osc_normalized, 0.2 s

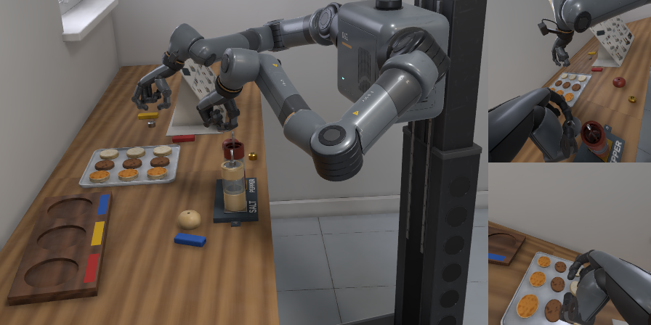R 598 -334 1028, 7 19 -98, 86 -50 -4, 12, tips 17 26 107, 26 67 109, 6 43 74, -13 40 66. L 452 -87 1040, -17 -11 -98, -67 74 4, 3, tips 17 -32 107, 25 -58 109, 6 -45 63, -13 -42 57. Base. Camera 751 1387 1610, -21 -89 -41, -97 25 -6

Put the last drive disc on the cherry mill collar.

[0.000, 0.000, 0.000, 0.000, 0.000, 0.000, 0.74, 0.000, 0.000, 0.000, 0.000, 0.000, 0.000, 0.000, 0.000, 0.000, 0.000, 0.000, 0.000, -0.035, -0.026, -0.015, -0.005, -0.012, -0.014, 1.00, 0.000, 0.000, 0.000, 0.000, 0.000, 0.000, 0.000, 0.000, 0.000, 0.000, 0.000, 0.000, 0.000, 0.000, 0.000]
